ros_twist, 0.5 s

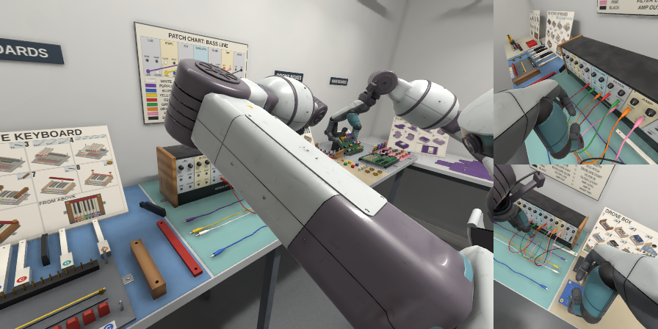R 624 -400 237, -22 16 -96, 98 7 -21, 8, tips 24 38 133, 26 78 135, 9 54 92. L 750 -136 147, 23 -27 -93, -31 -93 20, 8, tips 24 -38 133, 26 -79 136, 9 -55 92. Base. Camera 226 441 450, 70 -62 -36, -64 -76 7

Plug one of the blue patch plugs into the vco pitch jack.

right_twist: {linear: {x: 0.000, y: 0.000, z: 0.000}, angular: {x: 0.00, y: 0.00, z: 0.00}}
right_gripper: {position: 0.008}
right_thumb: {thumb_x: 0.000, thumb_y: 0.000, thumb_z: 0.000}
right_index: {index_x: 0.000, index_y: 0.000, index_z: 0.000}
right_middle: {middle_x: 0.000, middle_y: 0.000, middle_z: 0.000}
left_twist: {linear: {x: -0.079, y: -0.077, z: -0.032}, angular: {x: 0.08, y: -0.11, z: -0.98}}
left_gripper: {position: 0.008}
left_thumb: {thumb_x: 0.000, thumb_y: 0.000, thumb_z: 0.000}
left_index: {index_x: 0.000, index_y: 0.000, index_z: 0.000}
left_middle: {middle_x: 0.000, middle_y: 0.000, middle_z: 0.000}
cmd_vel: {linear: {x: 0.000, y: 0.000}, angular: {z: 0.000}}
